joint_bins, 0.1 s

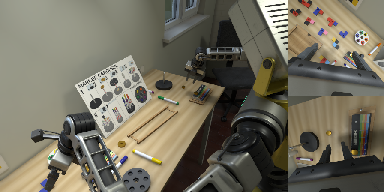R joints 78 72 -83 96 -110 77 106, 487 -434 101, 27 -17 -95, -95 -21 -23, 33. L joints 52 70 -30 99 -122 94 45, 491 478 222, 43 25 -87, 50 -87 0, 110. Torso joints 365. Base. Camera 46 621 732, 51 -66 -56, -80 -60 -3

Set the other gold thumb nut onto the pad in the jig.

125 126 125 124 118 118 106 78 128 128 128 128 128 128 128 255 128 128 128 128
